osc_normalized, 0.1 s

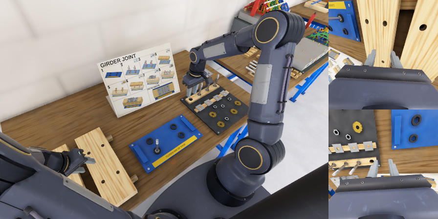R 469 -322 140, 0 0 -100, 0 100 0, 30. L 429 252 97, 11 -42 -90, 5 91 -42, 42. Base. Camera 43 192 760, 51 -41 -76, -59 -80 3

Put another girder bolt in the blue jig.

[0.063, -0.168, -0.006, 0.004, 0.003, 0.008, 0.46, 0.000, 0.000, 0.000, 0.000, 0.000, 0.000, 0.24, 0.000, 0.000, 0.000]
